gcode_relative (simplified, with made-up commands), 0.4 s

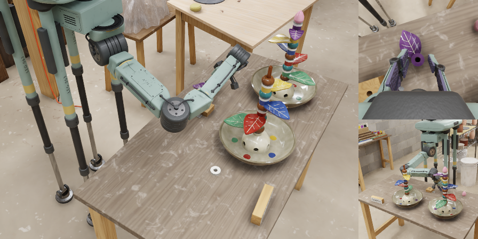R 498 319 31, -48 16 -86, 32 95 0, 48. Base. Camera 1083 -851 998, -40 63 -67, 84 55 0

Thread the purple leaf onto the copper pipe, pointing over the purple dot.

G91 G1 X0.0 Y-0.1 Z-0.1 A0.0 B0.0 C0.0 S21.5
